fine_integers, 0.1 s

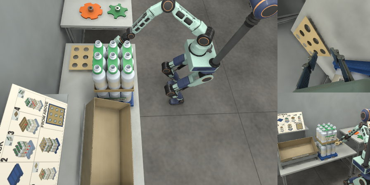R 760 -88 727, 66 12 -74, -74 26 -62, 55. Base. Camera 659 836 1941, -11 -40 -91, -99 6 9
75975,-8832,72684,-15383,19196,-4560,5461,0,0,0

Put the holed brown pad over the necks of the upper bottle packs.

77033,-10413,70784,-15727,18372,-6187,5464,13,13,0
